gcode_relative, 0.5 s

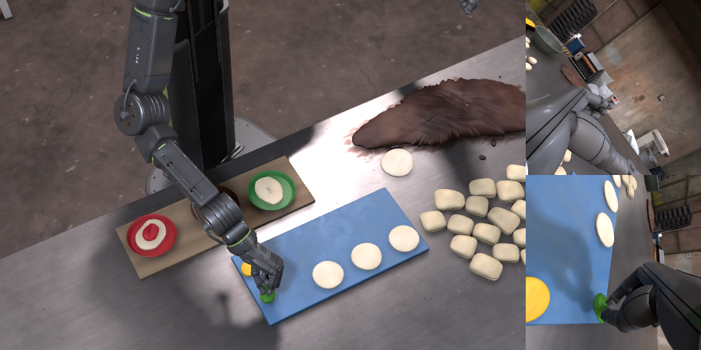R 550 -453 51, 31 -42 -85, 81 58 0, 0, tips 13 33 104, 14 45 105, 6 37 54, -8 35 48, -18 35 44. L 515 165 424, 25 -96 10, -97 -24 10, 81, tips 13 10 103, 18 -89 104, 3 -89 105, -11 -90 102, -24 -88 86. Camera 1119 -1091 1693, -38 43 -82, 75 66 -1

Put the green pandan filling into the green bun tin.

T1 G91 G1 X-63.6 Y76.1 Z16.8 A0.9 B0.9 C14.3 S0.0
T1 M100 (middle) 0.0 0.0 1.0
T2 G91 G1 X-0.4 Y0.0 Z0.2
